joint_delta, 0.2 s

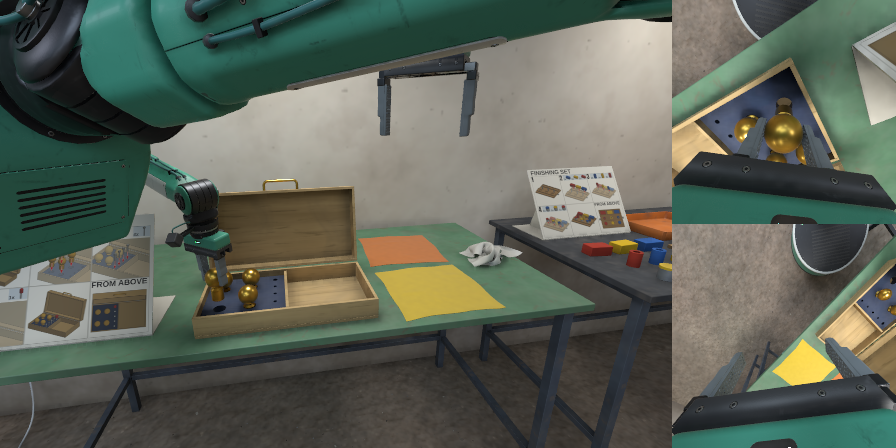R joints 150 83 -129 123 -73 104 -141, 406 -435 477, 0 0 -100, 0 100 0, 110. L joints 69 27 -105 122 56 -82 102, 381 55 124, 8 1 -100, -1 100 1, 48. Torso joints 782. Base. Camera -116 -583 494, 82 48 -30, 50 -87 -2

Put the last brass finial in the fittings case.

L493500497494492505498494 B500500500
